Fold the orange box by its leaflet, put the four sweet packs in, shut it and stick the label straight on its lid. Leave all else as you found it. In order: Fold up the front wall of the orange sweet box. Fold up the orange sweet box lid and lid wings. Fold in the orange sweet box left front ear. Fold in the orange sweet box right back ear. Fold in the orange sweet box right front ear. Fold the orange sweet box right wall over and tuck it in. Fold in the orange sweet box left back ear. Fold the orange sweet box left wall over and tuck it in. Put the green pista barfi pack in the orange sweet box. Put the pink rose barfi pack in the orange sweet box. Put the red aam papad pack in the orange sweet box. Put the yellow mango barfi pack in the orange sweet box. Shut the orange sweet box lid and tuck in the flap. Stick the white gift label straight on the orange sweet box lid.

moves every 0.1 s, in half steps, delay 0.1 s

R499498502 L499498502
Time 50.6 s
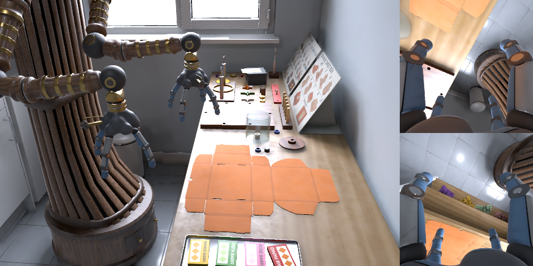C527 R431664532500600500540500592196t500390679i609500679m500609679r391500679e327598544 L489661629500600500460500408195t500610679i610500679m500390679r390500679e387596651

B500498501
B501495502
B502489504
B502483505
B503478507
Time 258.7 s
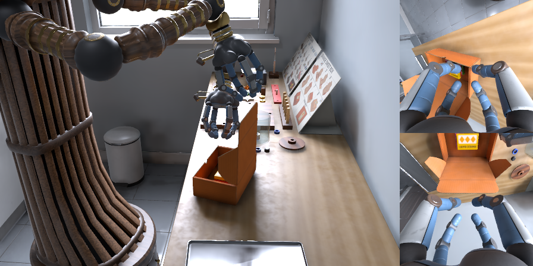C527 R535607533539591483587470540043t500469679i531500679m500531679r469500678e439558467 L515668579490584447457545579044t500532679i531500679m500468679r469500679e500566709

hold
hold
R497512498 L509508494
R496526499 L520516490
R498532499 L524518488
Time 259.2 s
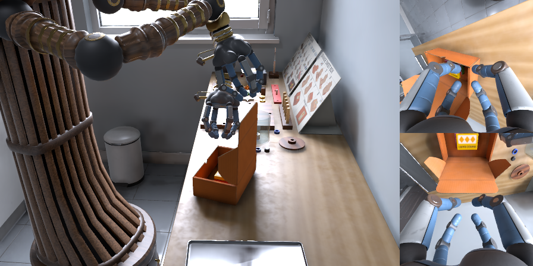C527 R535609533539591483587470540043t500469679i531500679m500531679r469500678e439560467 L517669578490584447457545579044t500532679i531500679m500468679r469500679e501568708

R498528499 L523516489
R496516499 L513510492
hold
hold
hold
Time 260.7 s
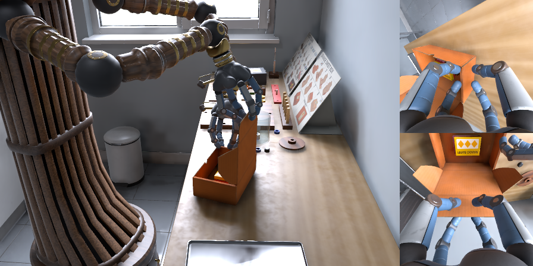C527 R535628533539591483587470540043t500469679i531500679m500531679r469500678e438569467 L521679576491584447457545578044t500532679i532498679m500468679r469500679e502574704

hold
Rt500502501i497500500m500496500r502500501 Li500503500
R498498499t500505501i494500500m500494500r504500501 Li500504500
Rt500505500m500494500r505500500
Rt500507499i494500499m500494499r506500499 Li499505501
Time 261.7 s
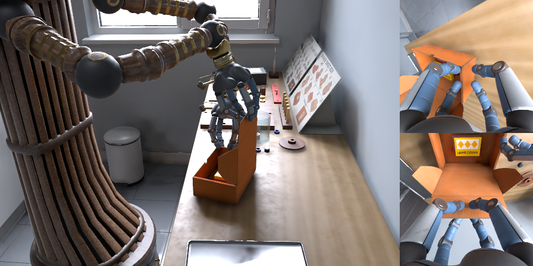C527 R535628533539591483587470540019t500481679i521500679m500520679r479500679e437569467 L521679576491584447457545578044t500532679i531498679m500468679r469500679e502574704

Rt500505500i495500500m500494500r505500500 Li500507500
Rt500505500i495500500m500494499r505500500
Rt500500499i495500500m500499499r505500500
Rt500504498i494500497m500492496r506500497
Rt500513492i482500488m501479487r518499488
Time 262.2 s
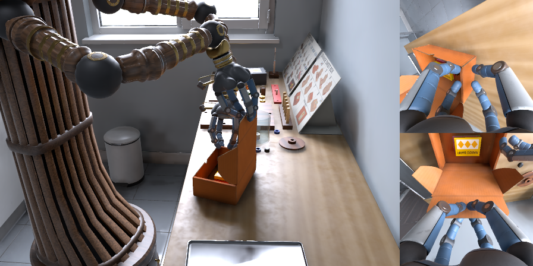C527 R535628533539591483587470540010t500486679i515499680m499515680r485501680e437569467 L521679576491584447456545578044t500532679i532499679m500468679r469500679e502574704

Rt500521487i472501479m501468478r528499479 Li499507500
Rt500521486i470503478m502468477r530499478
Li499507500
Ri472504480r528498480 Li499507500
R496498499500500497500
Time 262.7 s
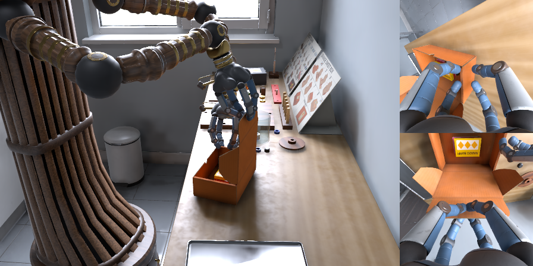C527 R535628533538591484587470540003t500489677i512498677m498512678r488501677e437569467 L521679576491584447456545578044t500532679i532499679m500468679r469500679e502574704

R484500505494500485500m503470478r528497480
R470502510487500473500
R464504511487500468500 Li499508499
R464508511487500468500
R466512512487500468500e488518493
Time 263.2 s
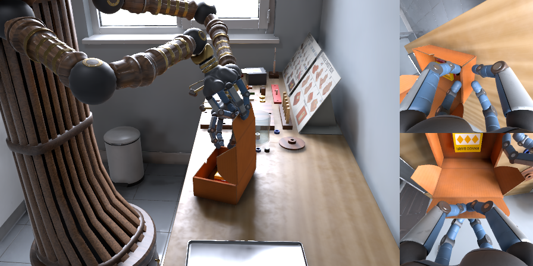C527 R529629536557579476579456544003t500489677i512498677m498512678r487501677e433573464 L521679576491584446456545578044t500532679i532500679m500468679r469500679e502574704

R468512509487500468500i472505480r528496480
R475512507487500470500 Li499508500
R484512505487500473500
R488512503489500474500
R489514502489502474500i472506480m504469478r528495480e504516511
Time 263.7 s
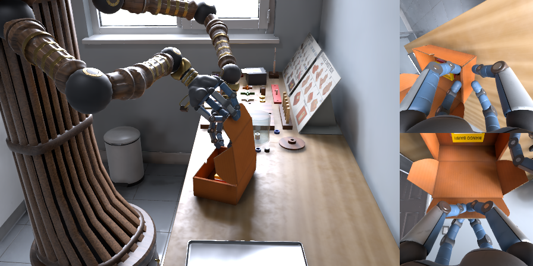C527 R524632538574560470566443549003t500489677i512498677m498512678r487501677e431577464 L521679576491584446456545578044t500532679i532500679m500468679r469500679e502574704

R489514502489502474500
R492516501488500476500
R493518500489500474500
R493520500489502472500i473507480m505469478
R493522500489502472500
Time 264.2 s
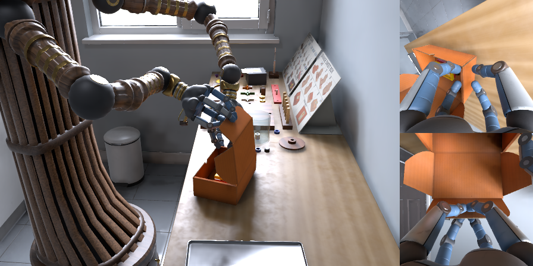C527 R522635538586536464550434555003t500490677i511499677m499512678r488501677e432584467 L521679576491584447456545578044t500532679i531500679m500468679r469500679e502574704

R496524499487500473500e511524523 Li499508500
R496522499487500470500
R496520499487500468500e499544524
R498520499487502468500i473507480m505470478r527494480e485564524
R498520499487502470500e481564523
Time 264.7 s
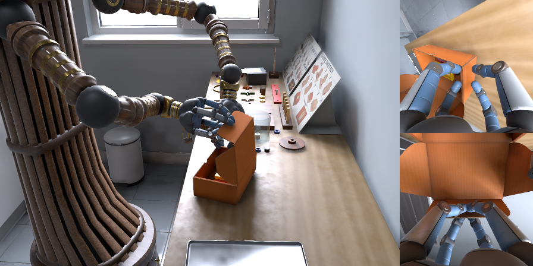C527 R521639539592506462531429563003t500489677i511499677m499511678r488501677e432595473 L521679576491584446456545578044t500532679i531500679m500468679r469500679e502574704

R497512498492500481500e486540515
Li499507500
R500502497498500499500
R500500497499500502500t499517489i475508482m505472480r525493482
R500494497504500511500t499515491i478509485m506475483r522493485e481510488
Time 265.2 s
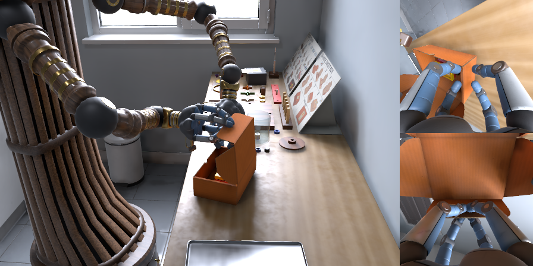C527 R521640539592498462525429566003t500489677i511499677m499511678r488501677e430600475 L521679576491584446456545578044t500532679i531500679m500468679r469500679e502574704

R502486497509502522500t500511494i484504490m504482489r516496490e465518479
R502482497511500526500t500504498i494502497m501494497r506498497e474506478
R502484497511500526500t500500499i501500500m499500500r500500499e488488479
R504484495510500527500t500499500m500501500r499500500
R505484496510500527500t500501499i499500499m501498499r502499499
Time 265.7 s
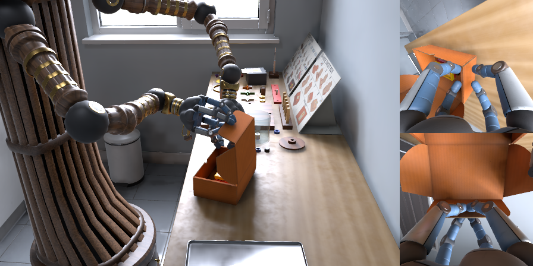C527 R522637538590523462543431559007t500488677i513500677m498514679r486502678e425600469 L521679576491584446456545578044t500532679i531500679m500468679r469500679e502574704

R505484496513500527500t500500499i499500499m501499499r502499499
R505484496513500527500t500498500i501500500m501500499r500499499
R504484495509498524500t500490500i508500500m502509499r492498499e503480490
R500484497509498522500t500493501i504500501m502505499r495498500e506478492
R500484500510500520500t500491501i508500501m502510500r489498501
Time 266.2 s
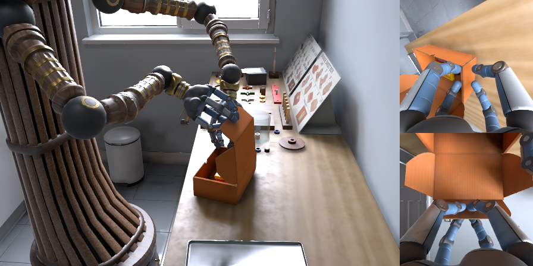C527 R523634537582545465557437553016t500482677i517500677m499518678r482501677e424596467 L521679576491584446456545578044t500532679i531500679m500468679r469500679e502574704

R500482500508500519500t500490501i512500501m501511501r488499501
R488476503506500515500t500490501i512500501m500511501r489500501 Li499506500
R474468508504500511500r494500501
R470466510503500510500
R472470511502500507500t500499500m500501500
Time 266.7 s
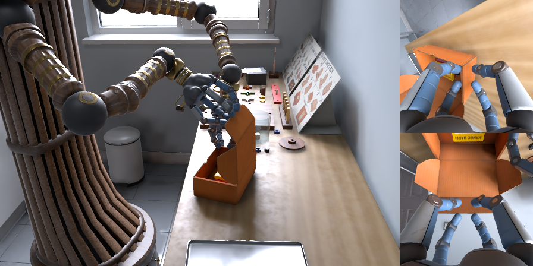C527 R519628539574560469566443549043t500469679i530500679m500531679r469500678e426592466 L521679576491584447456545578044t500532679i531500679m500468679r469500679e502574704

R482482507502500504500i501500500e507490500
hold
R498498499
hold
R492496494 L497502500
R473478465 L497492500
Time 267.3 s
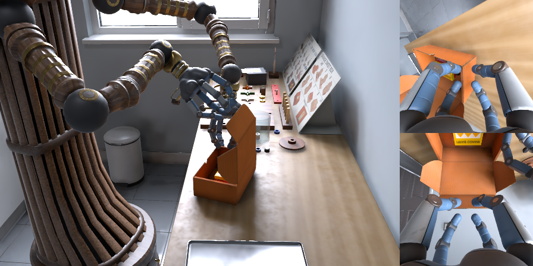C527 R517625540573562470567444549043t500469679i531500679m500531679r469500678e426591465 L521679576491584447456545578044t500532679i531500679m500468679r469500679e502574704

R458460436504500501500t500497500i503500500m500503500r497500500 L496480505
R464464418516498505500t500495500i505500500m500505500r495500500e409486428 L497470525
R480478416528496509500t500497500i503500500m500502500r497500500e394496431 L498462546i500499500r499500500
R496494428534496511500t500494500i507500500m500506500r493500500e398510447 L507458568i501495500
R508504439534494511500t500497500i503500500m500503500r497500500 L517458578499500502500t500503500i504495500m500497500r497500500
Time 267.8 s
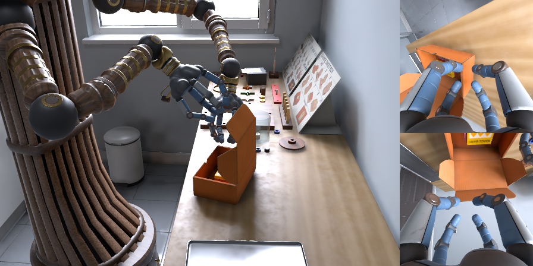C527 R510619522570569481569441541051t500465679i535500679m500535679r465500678e403590449 L521672584491584447457545578044t500532679i531505679m500468679r468500679e498568714

R515508444534494511500t500493500i508500500m500508500r492500500 L531456558495498504500t500505500i505496500m500496500r495500500e469488549
R515512446537494510500t500498500i503500500m500503500r497500500 L539458529491498506500t500502500i503498500m500498500r498500500e481502526
R516512445537494510500t500493500i507500500m500507500r493500500 L540460503491496506500t500506500i507499500m500494500r494500500
R515512444537494510500t500497500i503500500m500503500r497500500 L537466490491496506500t500503500i503500500m500497500r497500500
R515512444537494510500t500493500i507500500m500508500r493500500 L535468483491496506500t500507500i508500500m500492500r492500500
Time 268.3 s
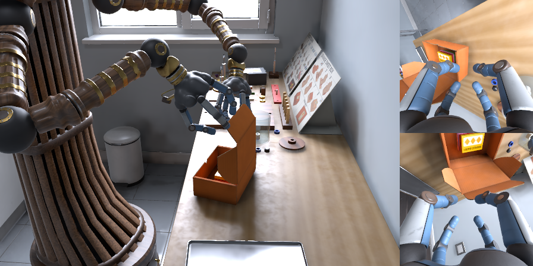C527 R514622508563577510574437524067t500456679i543500679m500543679r457500678e385594444 L531660593490581442453548574055t500538679i537500679m500463679r463500679e492568721

R515512446536494509500t500498500i503500500m500503500r497500500 L533470482491496506500t500502500i502500500m500497500r497500500
R514512448536496509500t500493500i507500500m500507500r493500500 L533468482491496506500t500506500i507500500m500493500r493500500
R514512448536496512500t500497500i503500500m500503500r497500500 L533470482491496506500t500502500i503500500m500497500r497500500e508518483
R515512446534494511500t500493500i507500500m500507500r493500500 L535470483489494504500t500507500i508500500m500492500r493500500e510510483
R517514450536494509500t500498500i503500500m500503500r497500500 L535468483489494504500t500502500i502500500m500497500r498500500e508516483
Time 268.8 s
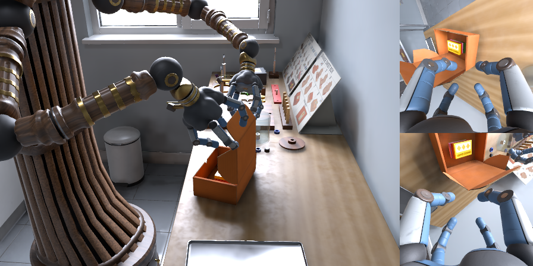C527 R518625494553575540580440506082t500449679i550500679m500550679r450500678e382598445 L541652588487575435448551568069t500544679i544500679m500456679r456500679e494571718

R519522457536496509500t500493500i507500500m500507500r493500500 L534468485491496506500t500507500i507500500m500493500r493500500e509518482
R524528471533496509500t500498500i503500500m500503500r497500500 L535468483491496506500t500503500i502500500m500498500r497500500
R534542505524496508500t500493500i507500500m500507500r493500500 L535470483490496503500t500507500i507500500m500493500r493500500
R540550537515498504500t500490500i511500500m500511500r489500500 L533470482490496503500t500502500i502500500m500498500r498500500
R534546548506500502500t500487500i513500500m500513500r487500500e540518527 L533470475491494506500t500507500i507500500m500493500r493500500
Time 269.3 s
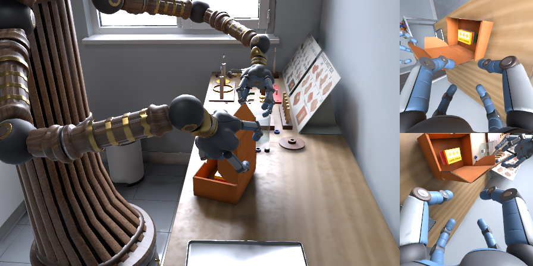C527 R525632488546564562584447493095t500443679i557500679m500557679r443500679e389603450 L550644584487569428443554562082t500551679i551500679m500449679r449500679e495575715

R523532542e530508517 L535474463491494506500t500502500i503500500m500498500r497500500
R511516523t500496500e517504510 L527482443493496502500t500507500i507500500m500493500r493500500
R500504507e508502506 L518494426494498501500t500510500i511500500m500489500r489500500
Re506498502 L508502429t500512500i513500500m500487500r487500500
L502504444
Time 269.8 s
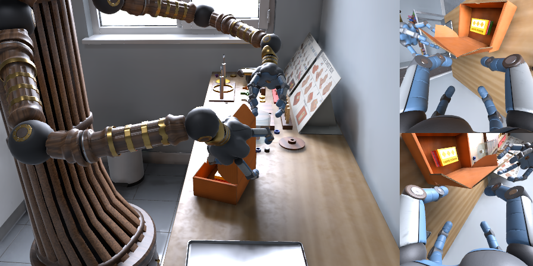C527 R531640496545563563585448492120t500430679i570500679m500570679r430500679e395606454 L558639570486563423438555556101t500561679i560500679m500440679r440500679e501578703

L500502470t500504500
hold
hold
hold
hold
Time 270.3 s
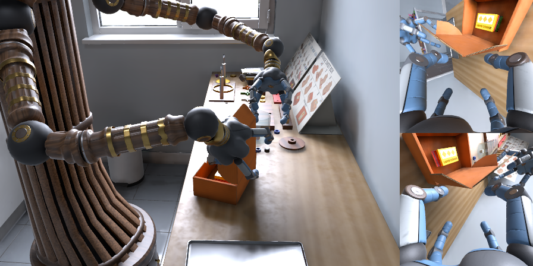C527 R531640496545563563585447492120t500430679i570500679m500570679r430500679e394606454 L559640563487562423438556556118t500569679i569500679m500431679r431500679e503579698

hold
R499500502 L499498502
hold
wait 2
R500500510m500499500r501500500 L493500492r501500500
R503502520t500501500i499500500 L490502483501502498500t500499500i499500500m500501500e510496480
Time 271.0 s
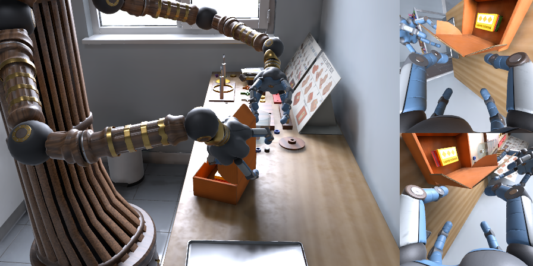C527 R531640496545563563585448492120t500430679i570500679m500570679r430500679e395606454 L559640563487562423438556556118t500569679i569500679m500431679r431500679e503579698

R504504525498500499500t500504500i494500500m500494500r506500500 L488504479
R504504525t500501500i499500500m500499500r501500500 L489504482t500500499m499500500
R499504522499504504500 L484506488505494506500t500501500m500499500
R492504517502510511500t500498500i503500500m500503500r497500500 L481506496508488513500t500502500i501500500r499500500
R491502516504510511500t500498500 L480504493508486513500
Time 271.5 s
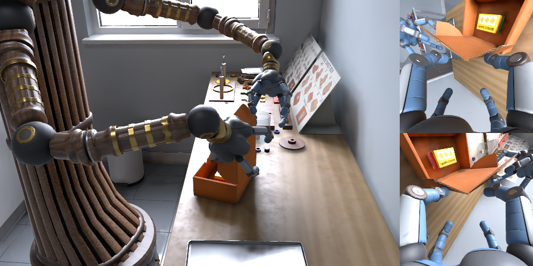C527 R532642502545565562586449490117t500432679i568500679m500568679r432500679e396607455 L556642558487564425436552556118t500569679i569500679m500431679r431500679e505576695

R494502518503508510500t500499500i501500500m500501500r499500500 L480504490506488512500i500500499r499500500
R497502518501506506500 L482502487505494506500t500499500r501500500
R498500516499502502500t500502500i499500500m500499500r501500500 L487500490t500497500i499500500m500501500e509488484
R496500515497500500500t500504500i494500500m500494500r506500500 L487500490503500500500t500496500i495500500m500505500r505500500
R496500515496500499500t500508499i487500498m500488499r512500499e508492499 L488498493502500497500t500492499i488500499m500513499r512500499
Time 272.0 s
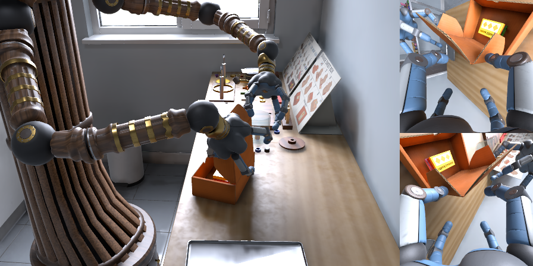C527 R531643506544567560588455485119t500430679i569500679m500569679r431500679e396607455 L553643556487567427429545554119t500570679i568500679m500431679r431500679e507572694

R491498516496496495500t500515498i479500497m500479497r521500497e500498497 L482496497498504493500t500486498i479500497m500521497r521500497
R484496515496492489500t500515498i482500497m500482497r518500497 L477496501496508489500t500486498m500518497r518500497
R481496516495490486500t500497501i508500501m500508501r492500501 L475498504495508486500t500503501i508500501m500492501r492500501
R479498515494490485500t500490502 L475498504495508486500t500509502
R476502515495492486500t500489502i515500502 L474500505494508488500t500511502
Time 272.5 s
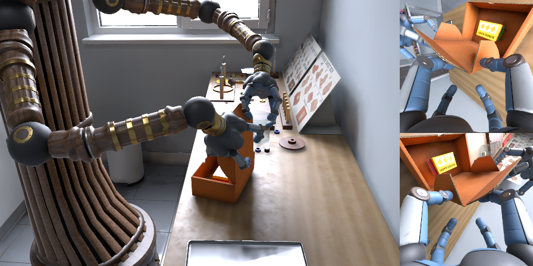C527 R529643509545567559586449493089t500443678i551500677m500551677r449500677e393608455 L548643556489568427436551557089t500557677i551500677m500449677r449500677e506571696

R476504515495492486500t500493501i506500501 L474504508492508487500t500506501
R478504513495492486500 L472506507492508487500
R476504515495492486500 L472504507494508485500e488514516
R475506514495494486500t500499499i498500500m500499500r501500500 L475504507494506485500e489512514
R478506513495494486500t500506499i492500499m500492499r508500499 L476506505494506488500t500497500i496500500m500504500r504500500e489518512
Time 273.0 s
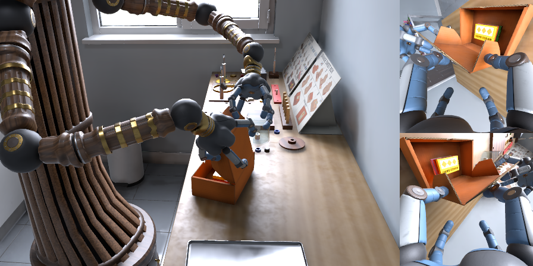C527 R522644513549564559578437504114t500431680i565500679m500564679r435500678e384614456 L541644558492564424449563559113t500569679i564500678m500436679r435500679e502575704

R487504508t500512498i484499497m500485498r515500498 L485504504496504492500t500492499i490500499m500510499r510500499
Rt500516498i481498496m500482497r518500497 Lt500488498i484501497m500516497r516500497
R499500502t500511499i491498499m500492499r508500499 Lt500489498i489502498m500510498r510500498
Rt500504500i501498501m500503501r497500501 Li494503500m500505500r505500500
Rt500499500i507497502m500509502r491500502 Lt500495500i497503501r502500501
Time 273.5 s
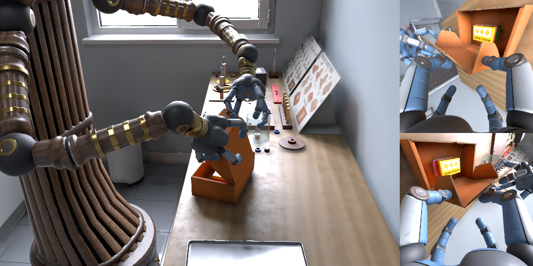C527 R520645514551563559575434507087t500442678i550503676m500548676r452500676e382616457 L539645559493563423454567558091t500560678i553497677m500449677r449500677e500576705

Rt500497500i509497501m500509501r491500501 L497498500500500500500t500497500i499503501m500500501r500500501
Ri509497502m500507501r493500501 Lt500498501i500503501m500498501r498500501
Rt500497501i508497501m500506501r494500501 Lt500499500i501503501m500497501r497500501
R496500502500500497500i506498501 L496500499t500499500i502502501m500497501r496500501
R488504506498496493500t500498500m500503500r497500500 L487502500498502493500m500497500
